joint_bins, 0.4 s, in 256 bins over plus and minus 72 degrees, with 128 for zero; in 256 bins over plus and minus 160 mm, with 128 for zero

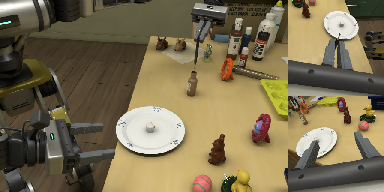R joints 77 29 -91 89 -37 18 -68, 515 84 142, 21 94 -26, 98 -22 0, 75. L joints 79 91 -73 60 144 -99 91, 370 528 217, 34 -76 -55, -91 -41 0, 8. Torso joints 309. Camera 879 -76 541, -65 48 -59, 60 80 0

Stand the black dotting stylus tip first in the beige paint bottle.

128 128 128 128 128 128 128 174 125 128 126 128 130 130 125 0 128
